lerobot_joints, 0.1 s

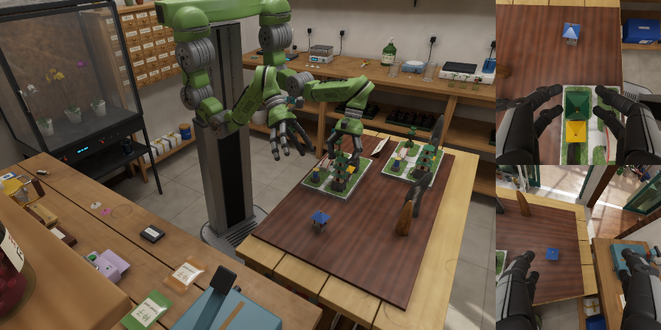R joints -11 -9 57 95 122 123 -149, 588 -163 300, 69 -13 -71, 20 -91 36, 126, tips 18 -74 147, 18 74 147, -18 74 147, -18 -74 147. L joints -2 -1 79 31 66 -121 67, 584 78 176, 13 -41 -90, -95 -30 0, 48, tips 18 32 146, 18 -32 146, -18 -32 146, -18 32 146. Torso joints 788. Base. Camera 1168 -742 793, -69 48 -55, 60 80 -5
{"right_j1.pos": -11.4, "right_j2.pos": -9.2, "right_j3.pos": 56.6, "right_j4.pos": 94.7, "right_j5.pos": 122.1, "right_j6.pos": 122.8, "right_j7.pos": -149.5, "right_grip.pos": 100, "right_thumb_x.pos": 18.4, "right_thumb_y.pos": -73.9, "right_thumb_z.pos": 146.7, "right_index_x.pos": 18.4, "right_index_y.pos": 73.7, "right_index_z.pos": 146.7, "right_middle_x.pos": -18.4, "right_middle_y.pos": 73.7, "right_middle_z.pos": 146.7, "right_ring_x.pos": -18.4, "right_ring_y.pos": -73.7, "right_ring_z.pos": 146.7, "left_j1.pos": -2.1, "left_j2.pos": -1.5, "left_j3.pos": 78.5, "left_j4.pos": 31.1, "left_j5.pos": 65.8, "left_j6.pos": -121.5, "left_j7.pos": 66.6, "left_grip.pos": 38, "left_thumb_x.pos": 18.5, "left_thumb_y.pos": 32.2, "left_thumb_z.pos": 146.3, "left_index_x.pos": 18.4, "left_index_y.pos": -32.0, "left_index_z.pos": 146.5, "left_middle_x.pos": -18.4, "left_middle_y.pos": -32.1, "left_middle_z.pos": 146.2, "left_ring_x.pos": -18.4, "left_ring_y.pos": 31.8, "left_ring_z.pos": 146.2, "t1.pos": 788.1, "forward.pos": 0.0, "left.pos": 0.0, "turn_left.pos": 0.0}

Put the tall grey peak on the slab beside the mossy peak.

{"right_j1.pos": -11.4, "right_j2.pos": -9.3, "right_j3.pos": 56.5, "right_j4.pos": 94.8, "right_j5.pos": 122.2, "right_j6.pos": 122.6, "right_j7.pos": -149.4, "right_grip.pos": 100, "right_thumb_x.pos": 18.4, "right_thumb_y.pos": -73.8, "right_thumb_z.pos": 146.7, "right_index_x.pos": 18.4, "right_index_y.pos": 73.6, "right_index_z.pos": 146.7, "right_middle_x.pos": -18.4, "right_middle_y.pos": 73.6, "right_middle_z.pos": 146.7, "right_ring_x.pos": -18.4, "right_ring_y.pos": -73.6, "right_ring_z.pos": 146.7, "left_j1.pos": -0.8, "left_j2.pos": -3.1, "left_j3.pos": 83.0, "left_j4.pos": 31.2, "left_j5.pos": 68.1, "left_j6.pos": -124.4, "left_j7.pos": 71.1, "left_grip.pos": 45, "left_thumb_x.pos": 18.5, "left_thumb_y.pos": 37.7, "left_thumb_z.pos": 146.3, "left_index_x.pos": 18.4, "left_index_y.pos": -37.5, "left_index_z.pos": 146.5, "left_middle_x.pos": -18.4, "left_middle_y.pos": -37.6, "left_middle_z.pos": 146.2, "left_ring_x.pos": -18.4, "left_ring_y.pos": 38.3, "left_ring_z.pos": 146.2, "t1.pos": 788.8, "forward.pos": 0.0, "left.pos": 0.0, "turn_left.pos": 0.0}
